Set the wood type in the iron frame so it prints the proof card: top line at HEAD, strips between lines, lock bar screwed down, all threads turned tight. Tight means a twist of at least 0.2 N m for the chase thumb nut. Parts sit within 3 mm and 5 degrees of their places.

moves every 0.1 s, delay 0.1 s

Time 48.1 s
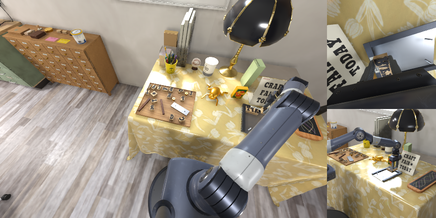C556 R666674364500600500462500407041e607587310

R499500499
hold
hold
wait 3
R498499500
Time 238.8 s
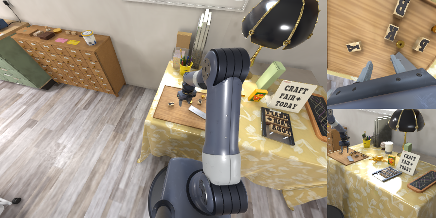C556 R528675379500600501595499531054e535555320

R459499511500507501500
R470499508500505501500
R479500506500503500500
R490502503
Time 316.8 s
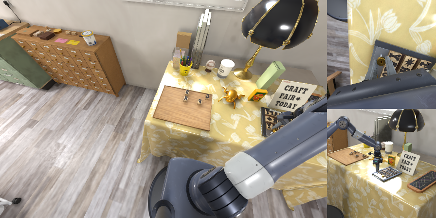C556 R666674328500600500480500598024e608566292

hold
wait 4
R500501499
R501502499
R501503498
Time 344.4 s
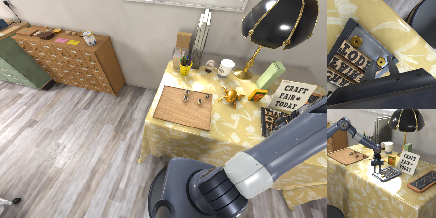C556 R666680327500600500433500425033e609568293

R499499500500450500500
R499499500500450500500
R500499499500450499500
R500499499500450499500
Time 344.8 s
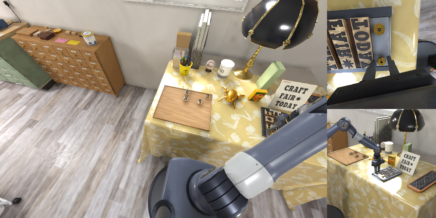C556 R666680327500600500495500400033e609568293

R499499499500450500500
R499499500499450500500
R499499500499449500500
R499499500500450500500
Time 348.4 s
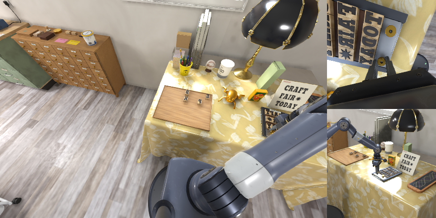C556 R666680327501600500498500400023e609568293

R498499500501549501500
R499499500501550501500
R499499500501550500500
R499499500501551500500
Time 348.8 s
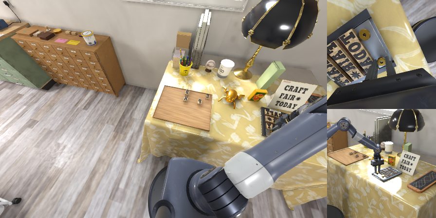C556 R666680327500600500429500430023e609568293

R499500500501550500500
R499500500501550500500
R499500500501547500500
R499499499500488500500
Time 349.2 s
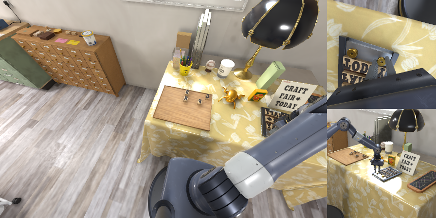C556 R666680327500600500401500486024e609568293

hold
hold
R499499500
hold
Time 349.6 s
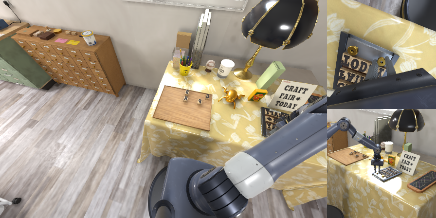C556 R666680327500600500405500468023e609568293

R499499500500499500510
hold
R499499500500500500500
hold
hold
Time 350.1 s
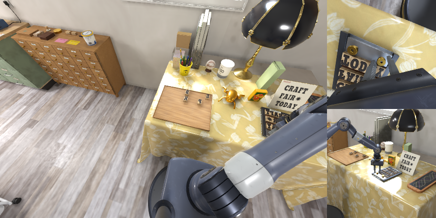C556 R666680327500600500405500468033e609568293

hold
R500497499
R500492499
R500483500
R499468500
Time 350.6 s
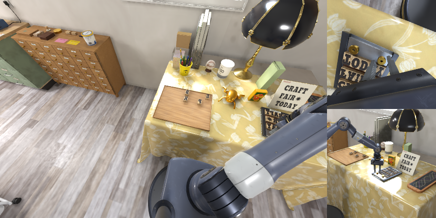C556 R666678327500600500405500468033e609568292

R498454502500497500540
R497446506500491500540
R496447512500483500540
R494457521500472500540
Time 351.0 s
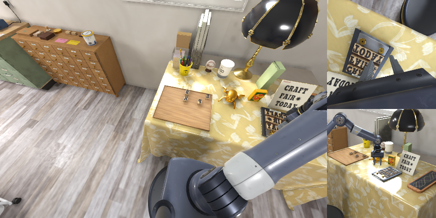C556 R665658329501600500409501459051e604559290

R492468529499462500540
R491483533499457500540
R492494533500457500537
R493500528500462500500
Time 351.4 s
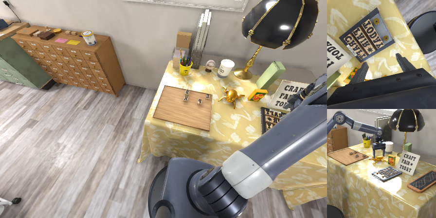C556 R662646344500600500453500412091e599558295

R494500524500468500500
R495499517500476500500
R497499511500485500500
R498499505500492500500
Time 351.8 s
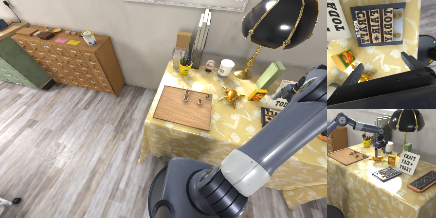C556 R660646351500600500487500401110e599561299

R498500502500496500500
hold
hold
hold
hold
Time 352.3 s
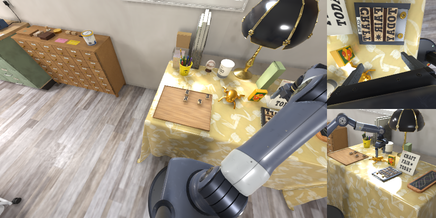C556 R660647353500600499492499400110e599562300

hold
R500499498
hold
hold
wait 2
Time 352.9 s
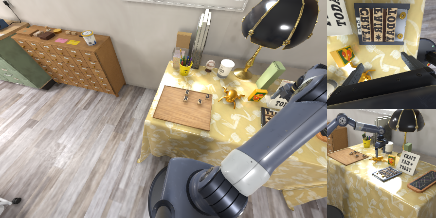C556 R660647352500600499492499400110e599562300

hold
hold
hold
hold
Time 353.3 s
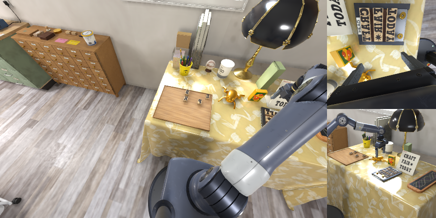C556 R660647352500600499492499400110e599562300

hold
hold
hold
hold
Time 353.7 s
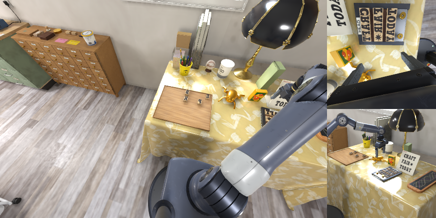C556 R660647352500600499492499400110e599562300

done
